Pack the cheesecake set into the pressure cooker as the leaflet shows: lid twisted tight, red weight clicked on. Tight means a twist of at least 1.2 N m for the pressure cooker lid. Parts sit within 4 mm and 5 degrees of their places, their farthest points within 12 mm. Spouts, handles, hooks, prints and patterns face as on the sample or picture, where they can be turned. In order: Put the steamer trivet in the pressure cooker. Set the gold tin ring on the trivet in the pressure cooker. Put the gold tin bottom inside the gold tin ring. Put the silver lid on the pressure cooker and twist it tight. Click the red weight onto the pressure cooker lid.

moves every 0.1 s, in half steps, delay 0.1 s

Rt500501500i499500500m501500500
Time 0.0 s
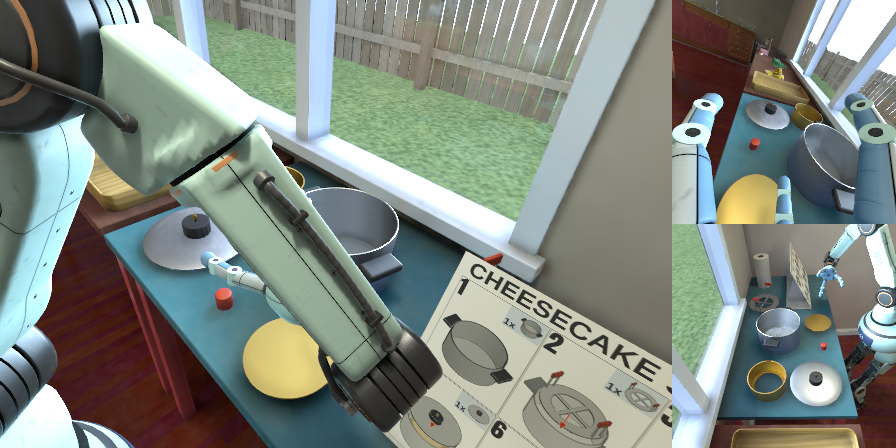C536 R485582350448517584586512550142t500418647i571541647m429541647e459509310

R508500506496500495500t500512500i490494500m510494500
R519498515490500486500
R527498525484502480500t500510499i491495499m509495499
R532498528480502475500t500507499i491495499m509495499
R535498530480502472500t500506500i490495500m510495500
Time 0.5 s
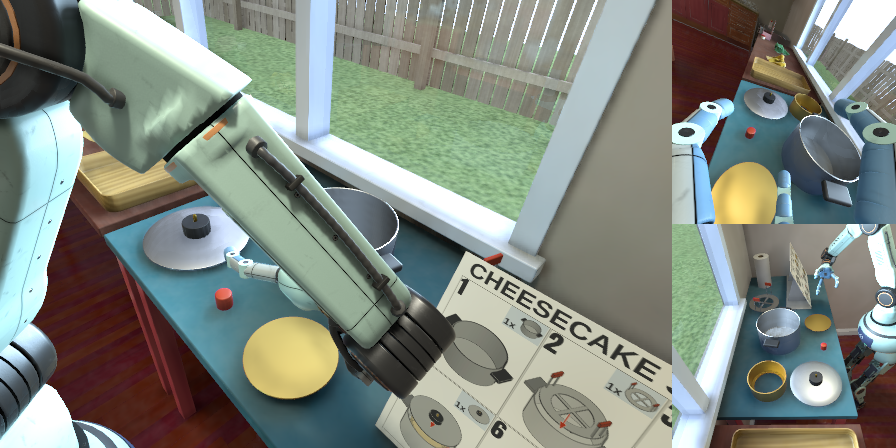C536 R489583354451530582587507549121t500431647i559534647m441534647e456508312

R537496531480502472500t500505500i490494500m510494500
R538496533480502472500t500506500i495497500m505497500
R538496533479502470500t500507500i496497500m504497500
R537498531479502470500t500508500i496498500m504498500
R534498532480502472500t500500501i494497500m506497500
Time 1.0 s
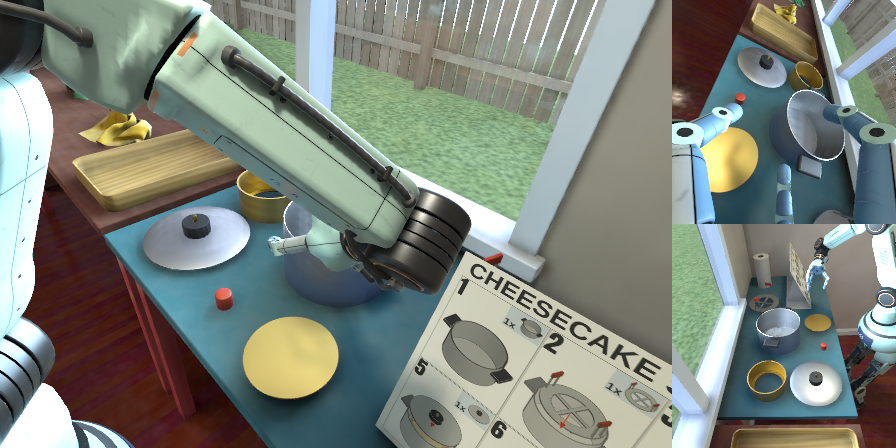C536 R500582363464557574587493549098t500441646i549528647m451528647e448505315

R536496533480502472500t500512500i478488497m522488497
R538496533478502471500t500502500i500499500m500499500
R537498531478502471500t500503499i505502500m495502500
R536498533480502472500
R536498533481504471500
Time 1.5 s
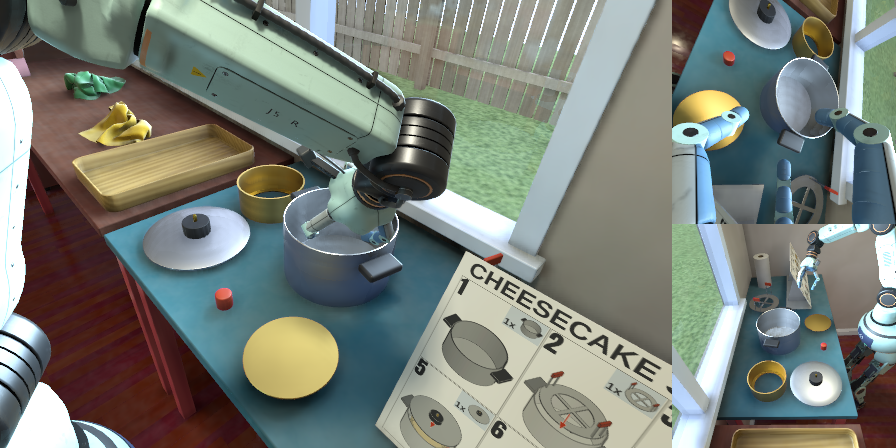C536 R511582371482577561584480550086t500447647i543525646m457525646e442503318

R536500533479504470500
R536498533478502471500
R536498533480502472500
R536500533480502472500
R536500533479502470500
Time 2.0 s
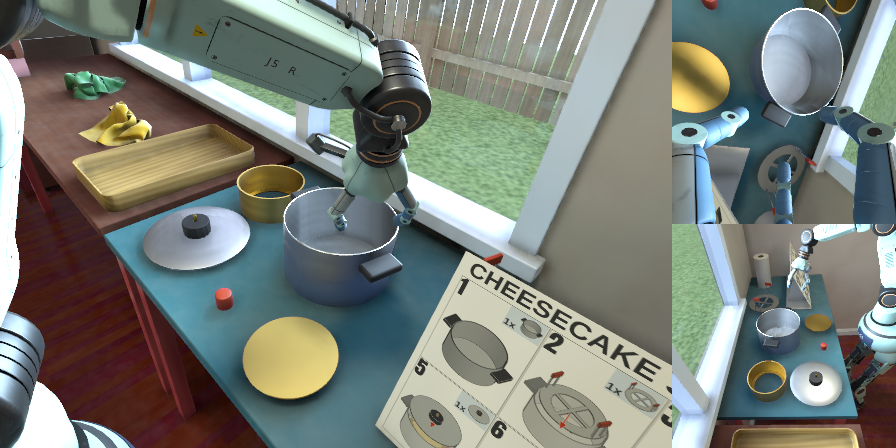C536 R522582381508590543578468554090t500447646i546526646m454526646e440503322

R535498535479500470500
R533500534478500471500
R531500530482502473500
R526500526487502480500
R516498515492500487500
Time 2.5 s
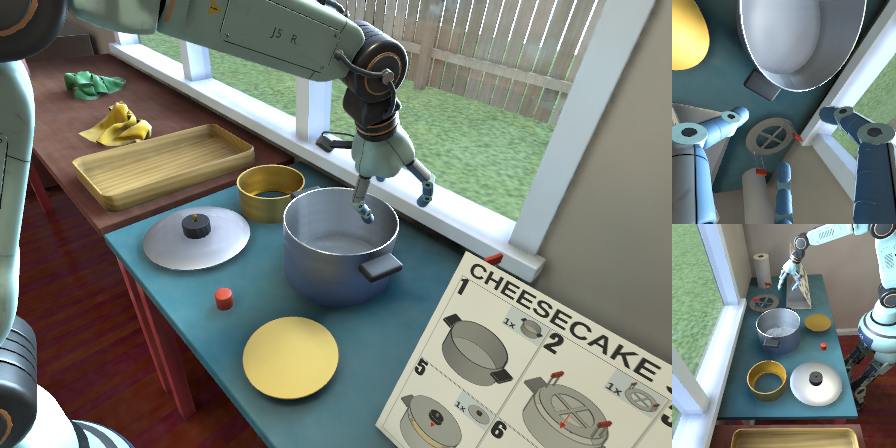C536 R531582388530592527570460560090t500447646i546526646m454526646e441505326

hold
R500500500
hold
hold
B501498500
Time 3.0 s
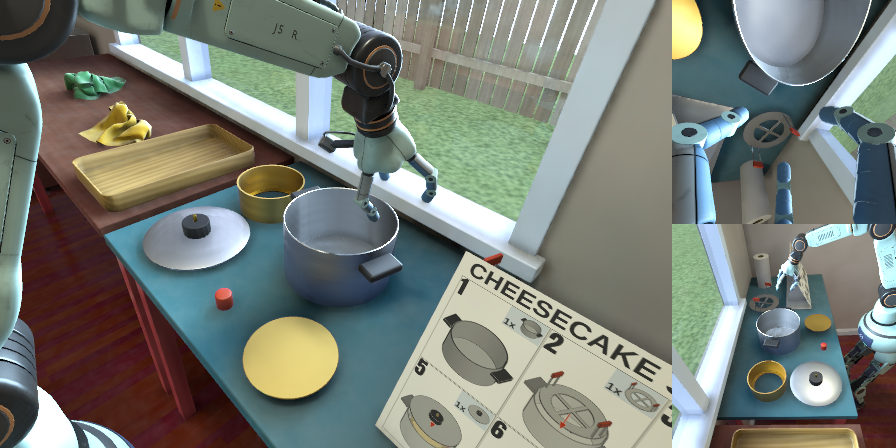C536 R532582389533591525568459561090t500447646i546526646m454526646e441505328

B502494500
B504489500
B505483500
B507477500
B509473500
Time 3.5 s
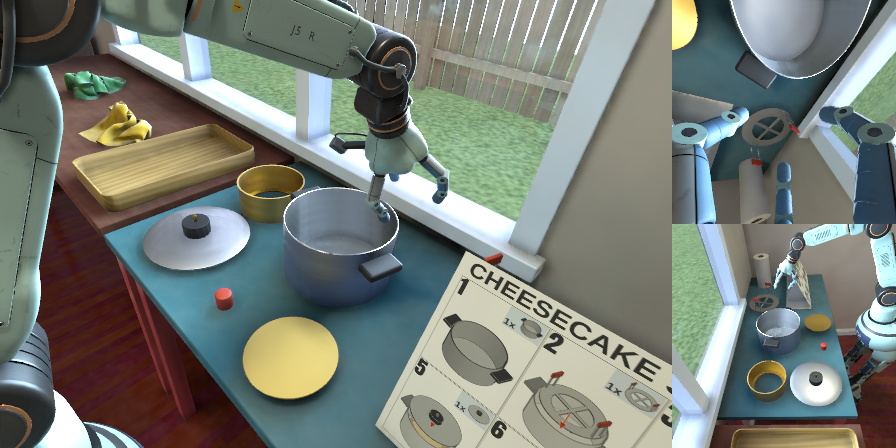C536 R538582388533591525568459561090t500447646i546526646m454526646e446505327

B510469501
B511467501
B511465500
B512465500
B511465500
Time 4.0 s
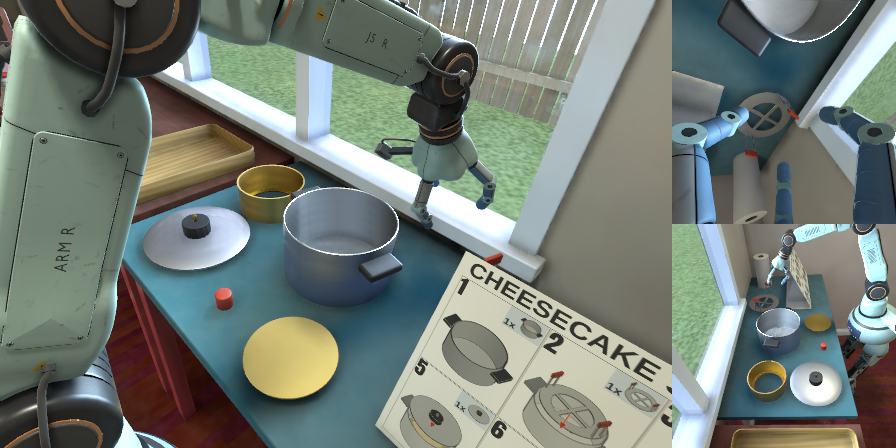C536 R559582385533591525568459561090t500447646i546526646m454526646e467505324

B511466500
B510468500
B509472501
B508476501
B507481500
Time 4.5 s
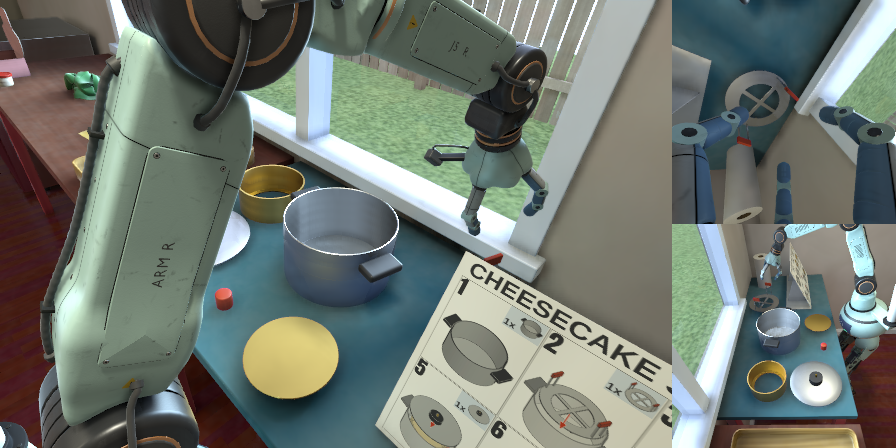C536 R575582383533591525568459561090t500447646i546526646m454526646e482505321

B505486500
B503491500
hold
hold
hold
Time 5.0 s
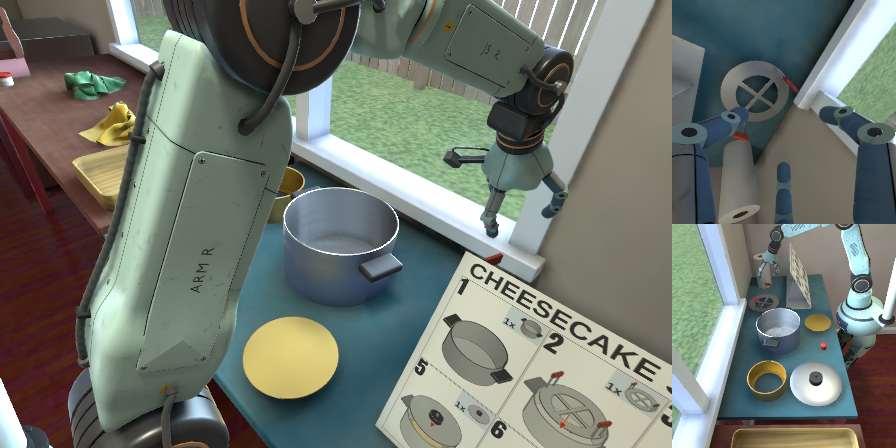C536 R580582382533591525568459561090t500447646i546526646m454526646e489505320

hold
hold
R508514498498500503500t500498500i502501500m498501500
R515532496496500507500
R528554494493500510500
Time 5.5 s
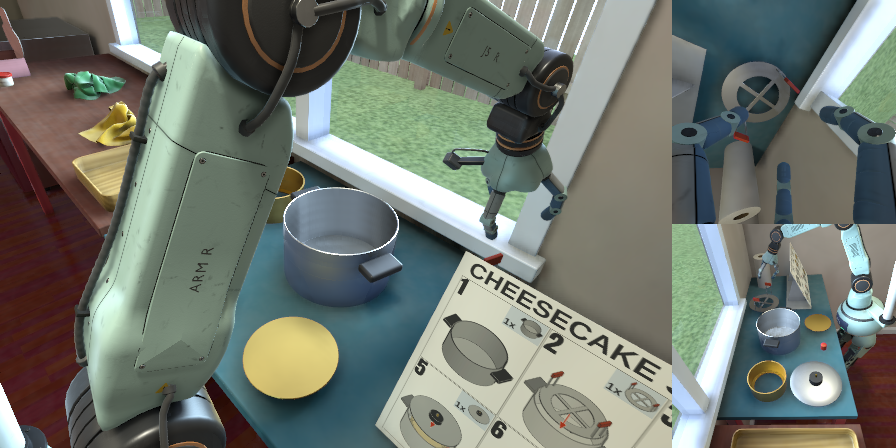C536 R581584382531592524568461561091t500446646i547527646m453527646e490506321

R537570491489500512500i501501500
R545580489488500514500
R549588487488500514500
R552590487487502516500
R552590487489502517500
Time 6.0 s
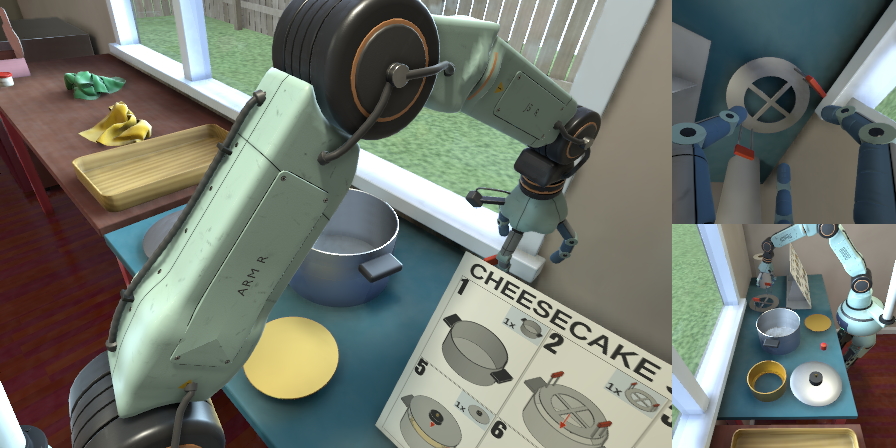C536 R592605379519597514573476564094t500446646i548527646m452527646e506516328

R548592489489500517500
R545592489487500516500
R537586491488500514500
R528578494489500512500
R517558497493500507500
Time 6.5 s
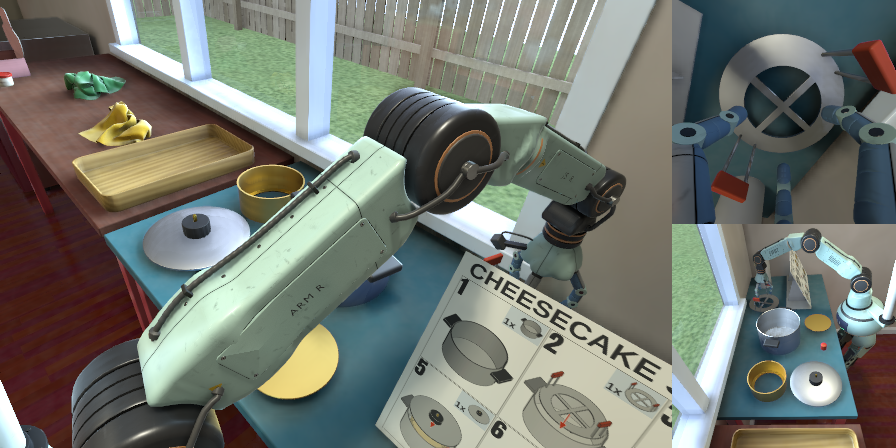C536 R604629376504600503575495566094t500446646i548527646m452527646e527537336

R508538498497502505500
R503516499
hold
R500500500
hold
R500502500
R499512502
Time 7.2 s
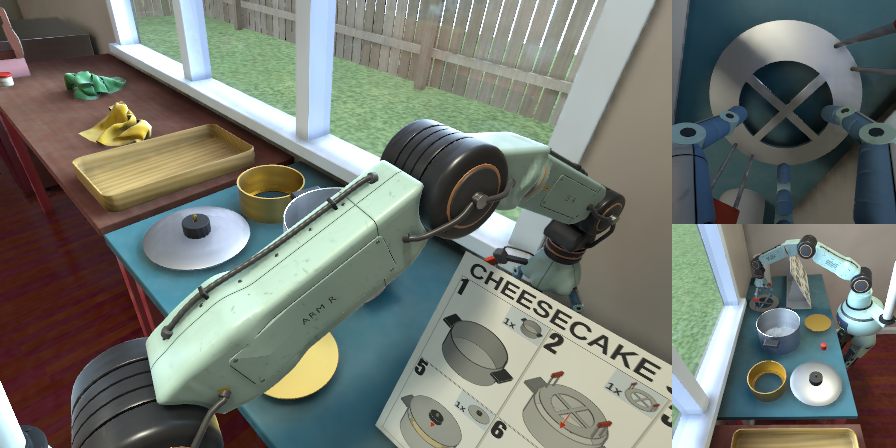C536 R605637375500600501576499565094t500446646i548527646m452527646e532546338

R498524503
R498536503498498499500
R496544502
R496544502
R500538500
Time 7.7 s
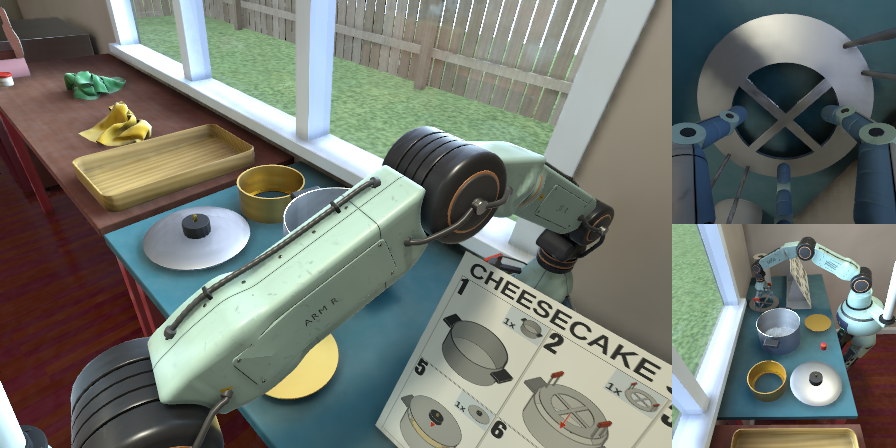C536 R605644376501600500575500566094t500446646i548527646m452527646e533549339

R500532500
R500526500
R500512500
hold
hold
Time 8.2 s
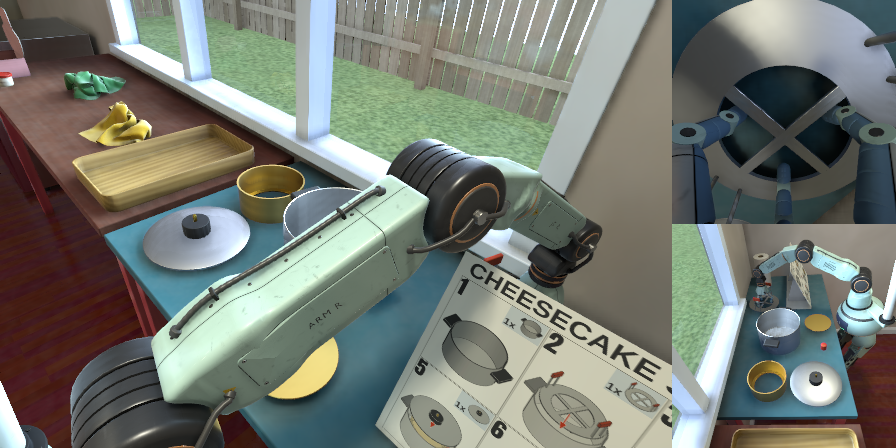C536 R605652376501600500575499566093t500446646i548527646m452527646e534552340

R500502500
R500504500
R500504500
Rm500501500
hold
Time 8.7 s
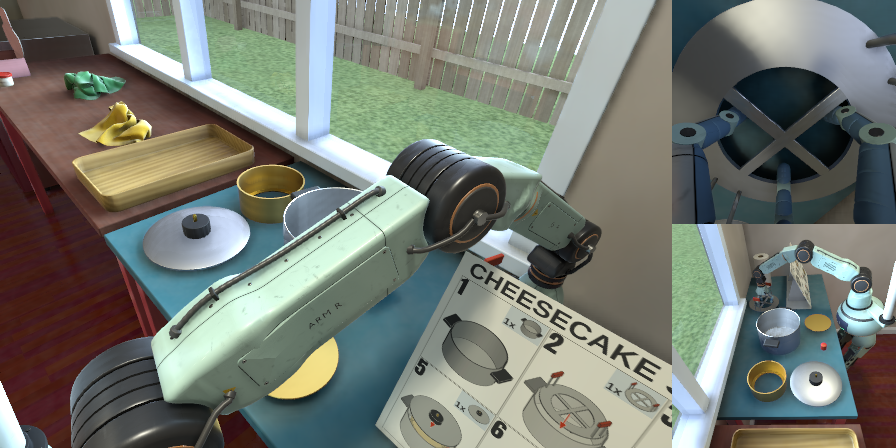C536 R605652376501600500575499566093t500446646i548527646m453528646e534552340

hold
Rt500492502i509505501m491505501
Rt500494502i508505501m492504501
Rt500494502i508505501m491505501
Rt500492501i509505500m489505500
Rt500491501i512505499m486505499
Rt500489499i516506497m483506497
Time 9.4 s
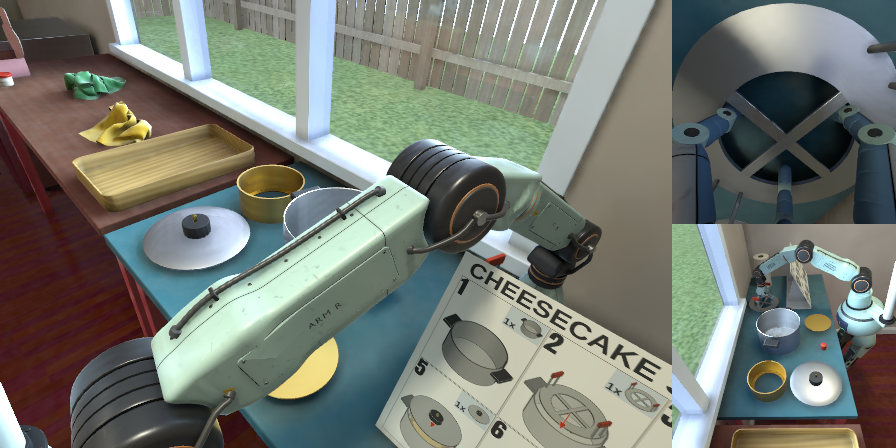C536 R605652376501600500575499566106t500439649i552532648m448531649e534552340

Rt500484497i521508495m478509494
Rt500478494i523508493m477509493
Rt500474492i523508493
hold
hold
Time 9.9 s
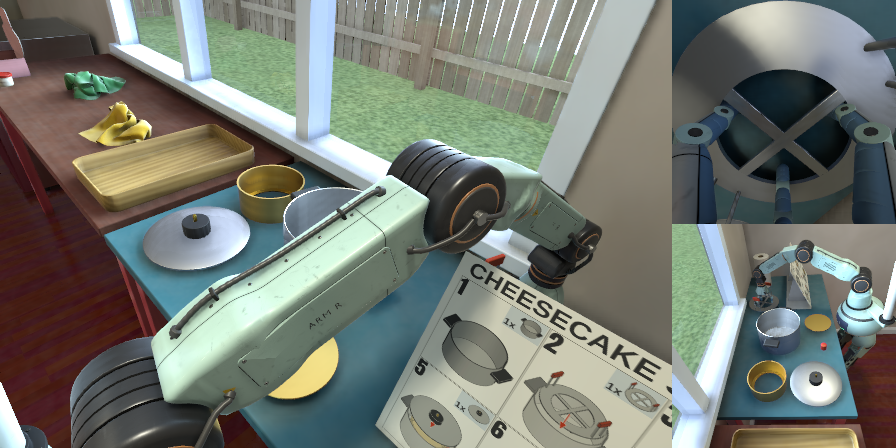C536 R605652376501600500575499566108t500435650i554528650m447528650e535552340

R500486500
R496470502
R481454511499498502500
R464444522499496502500
R450430529500494500500
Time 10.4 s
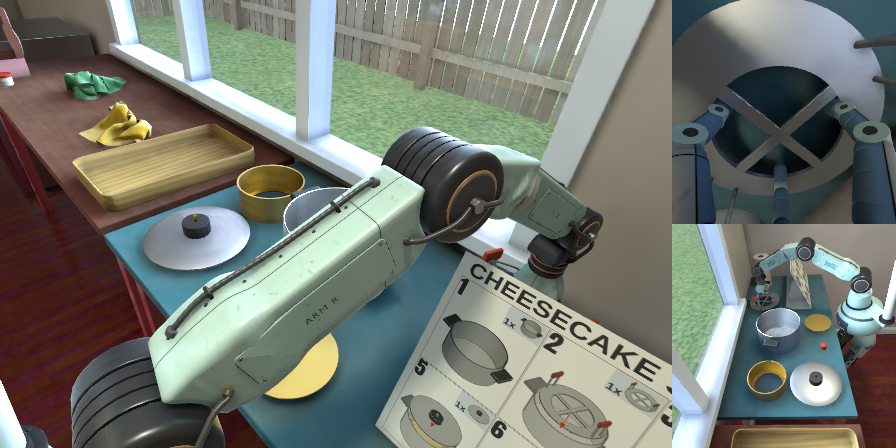C536 R602645377501600500575500567111t500429648i555526650m446525650e532549340

R440424532500492500500
R436420532500492500500
R435422533499494502500
R432424534499494502500
R430428533499494502500
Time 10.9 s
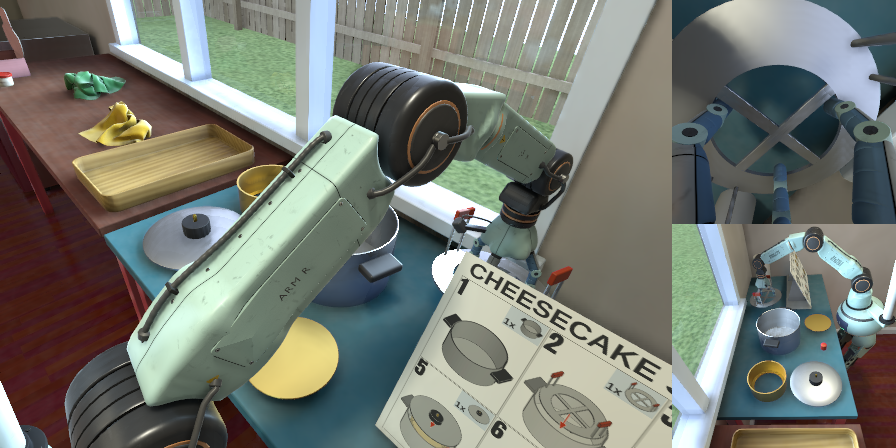C536 R583623387501600500570499572112t500429648i555526649m446525650e516530341

R424432531502494501500
R421436529502496501500
R415446527499496502500
R410456527
R404466525
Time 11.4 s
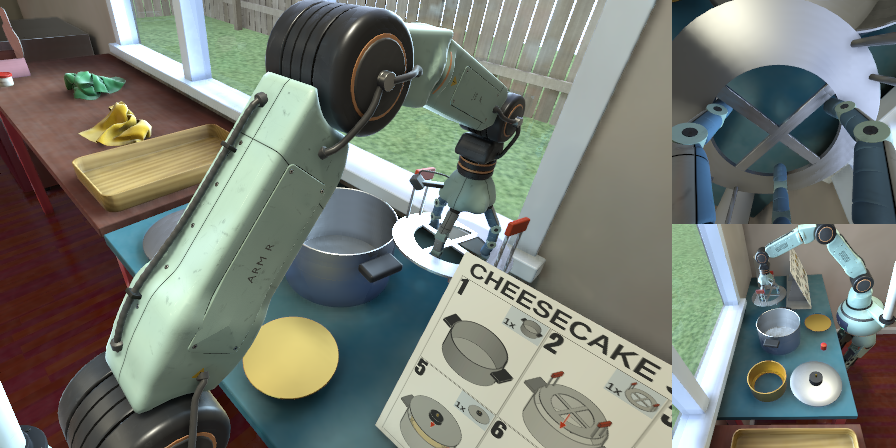C536 R561607395501600500567499574112t500429648i555526649m446525650e501518338

R401474523
R397484521
R397494521
R397500518502502501500
R398506516
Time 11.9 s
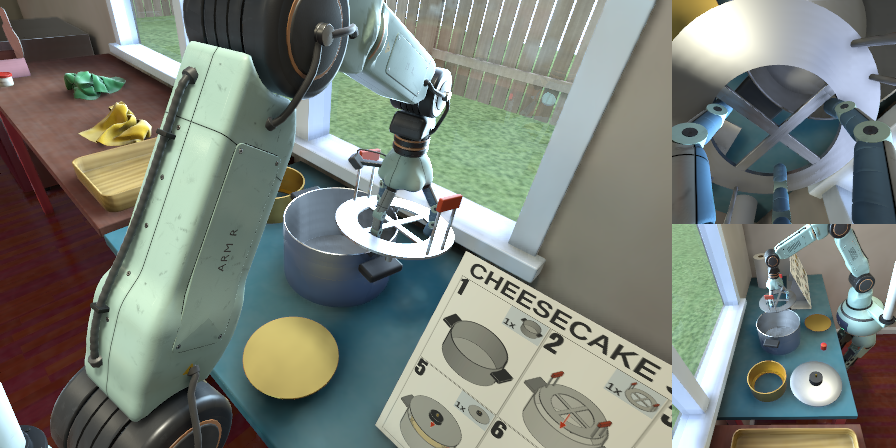C536 R536604401501600500567499574112t500429648i555526649m446525650e489511335

R405510514499502502500
R416514511499502502500
R437512508
R457508503
R479504503
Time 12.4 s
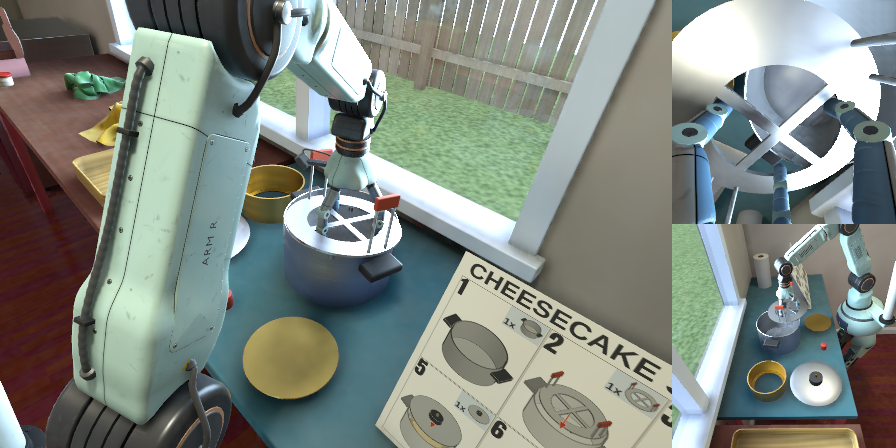C536 R513607404501600500568499573112t500429648i555526649m446525650e480507333

R492502502
R497500501
hold
hold
R502496516503502499500
R504496534504502498500
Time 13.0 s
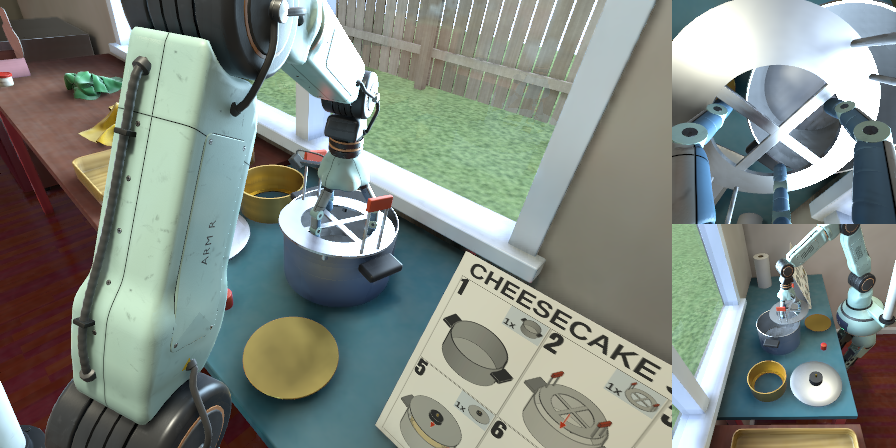C536 R511608404501600500568499573112t500429648i555526649m446525650e479507333

R506498552508500496500
R509502566512500493500
R508518568513500492500
R506538557510500492500
R504556534
